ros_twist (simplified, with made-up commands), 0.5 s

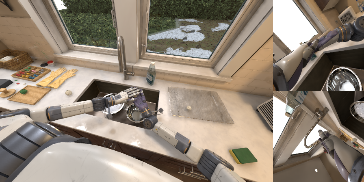R 499 169 1126, 30 36 88, 56 68 -47, 30, tips 56 104 74, 27 143 97, 4 154 101, -18 145 97, -40 123 85. L 463 210 1005, 46 -38 -80, -62 51 -59, 30, tips 56 -104 75, 27 -144 96, 5 -154 102, -18 -146 96, -40 -123 86. Base. Head 22 48. Camera 124 30 1548, 62 25 -74, 38 -93 0

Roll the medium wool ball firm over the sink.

right_twist: {linear: {x: 0.000, y: 0.000, z: 0.000}, angular: {x: 0.00, y: 0.00, z: 0.00}}
right_gripper: {position: 0.029}
right_thumb: {thumb_x: 0.000, thumb_y: 0.000, thumb_z: 0.000}
right_index: {index_x: 0.000, index_y: 0.000, index_z: 0.000}
right_middle: {middle_x: 0.000, middle_y: 0.000, middle_z: 0.000}
right_ring: {ring_x: 0.000, ring_y: 0.000, ring_z: 0.000}
right_little: {little_x: 0.000, little_y: 0.000, little_z: 0.000}
left_twist: {linear: {x: 0.005, y: -0.081, z: 0.001}, angular: {x: 0.00, y: 0.00, z: 0.00}}
left_gripper: {position: 0.032}
left_thumb: {thumb_x: 0.000, thumb_y: 0.000, thumb_z: 0.000}
left_index: {index_x: 0.000, index_y: 0.000, index_z: 0.000}
left_middle: {middle_x: 0.001, middle_y: -0.007, middle_z: -0.012}
left_ring: {ring_x: 0.000, ring_y: 0.003, ring_z: 0.004}
left_little: {little_x: 0.000, little_y: 0.000, little_z: 0.000}
cmd_vel: {linear: {x: 0.000, y: 0.000}, angular: {z: 0.000}}
head: {pan: 0.00, tilt: 0.00}
